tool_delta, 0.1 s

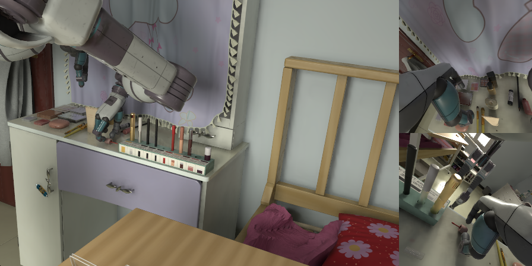R -301 534 1394, -11 99 5, -49 -1 -87, 15, tips 24 33 134, 26 83 135, 9 54 92. L -424 356 1550, 10 99 2, 13 0 -99, 44, tips 20 -14 150, 21 -102 151, 8 -54 93. Base. Camera 551, 3 33 94, 100 -8 0

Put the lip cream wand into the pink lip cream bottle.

R501499506500500500501t500500500m500500500 L500500500500500500501t500499500i500500500m500500500 B500500500
